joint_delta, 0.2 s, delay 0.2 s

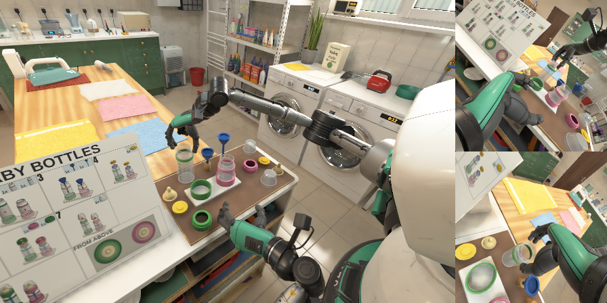R joints 86 38 -63 88 64 -75 25, 624 -121 1012, 0 1 -100, 93 36 1, 57, tips 15 10 125, 23 82 126, 6 83 126, -10 40 66, -21 39 60. L joints 42 23 -86 136 -37 -95 147, 365 -85 958, 60 -73 -34, -77 -63 0, 70, tips 15 -4 125, 24 -89 126, 6 -90 126, -10 -40 66, -21 -39 60. Torso joints 229. Base. Camera 198 234 1420, 46 -64 -61, -78 -62 6

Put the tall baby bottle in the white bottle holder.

R495501499502496505501493t500505500i500495500m500495500r500500500l500500500 L500500500500500500500501t500500500i500500500m500500500r500500500l500500500 B500500500
